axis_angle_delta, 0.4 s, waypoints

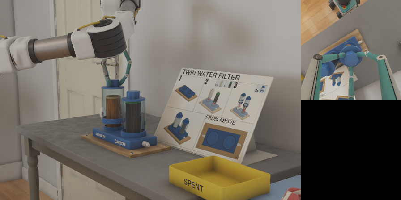R 512 -237 219, 0 0 -100, 90 43 0, 40, tips 0 -26 198, 24 14 199, -22 14 198. Camera -491 -1642 444, 64 75 -17, 76 -65 -1

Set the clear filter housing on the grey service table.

position: 0.8 0.3 11.0; rotation: -0.01 0.01 -1.00 28.4; gripper: 2.6; thumb: 0.0 3.0 -1.0; index: -4.2 -2.4 -1.9; middle: 3.8 -2.2 -1.7
